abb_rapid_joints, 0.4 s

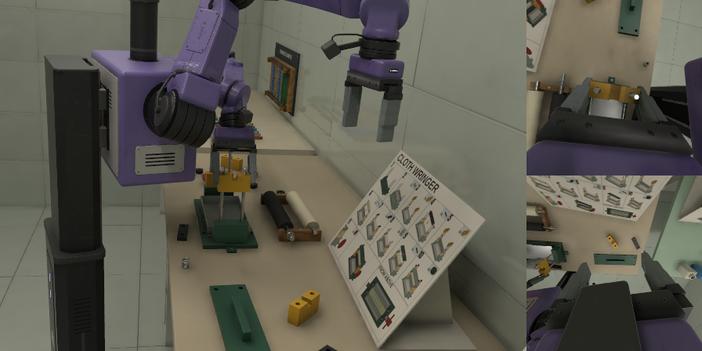R joints 160 -17 -64 105 56 -99 -36, 326 -488 388, 0 0 -100, 0 -100 0, 94. L joints 96 15 86 126 -73 -64 -156, 237 -131 172, -13 -49 -86, -97 26 0, 76. Torso joints 757. Base. Camera -275 -1257 605, 44 84 -32, 90 -44 8
T_ROB_R: MoveAbsJ [160.2,-17.2,-64.1,105.0,55.7,-98.8,-36.0], vmax, fine, tool0;
T_ROB_R: g_MoveTo 94.0;
T_ROB_L: MoveAbsJ [96.4,15.0,86.0,126.3,-72.8,-63.5,-155.6], vmax, fine, tool0;
T_ROB_L: g_MoveTo 75.6;
Set_torso [756.6];
Set_base [0.0,0.0,0.0];

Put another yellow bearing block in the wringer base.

T_ROB_R: MoveAbsJ [160.1,-17.2,-64.1,105.2,55.7,-98.5,-36.2], vmax, fine, tool0;
T_ROB_L: MoveAbsJ [89.4,14.2,78.5,125.3,-85.8,-59.2,-155.6], vmax, fine, tool0;
T_ROB_L: g_MoveTo 65.4;
Set_torso [757.8];
